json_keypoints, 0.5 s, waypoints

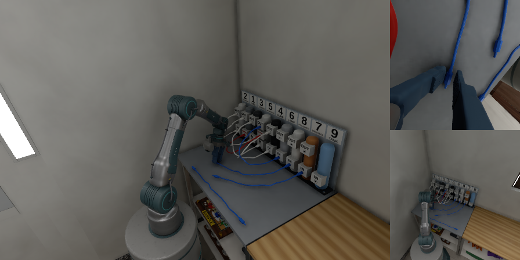R 447 239 23, -29 -10 -95, -91 -29 31, 21. Base. Camera -55 -765 867, 33 82 -48, 89 -43 -13
{"arm": {"points": [482.1, 250.3, 137.4, 465.3, 244.6, 17.0, 428.3, 232.8, 29.7]}, "base": [0.0, 0.0, 0.000]}

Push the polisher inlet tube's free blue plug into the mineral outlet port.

{"arm": {"points": [480.5, 249.7, 127.4, 462.8, 243.8, 7.5, 429.7, 233.3, 18.5]}, "base": [0.2, 0.0, 0.000]}
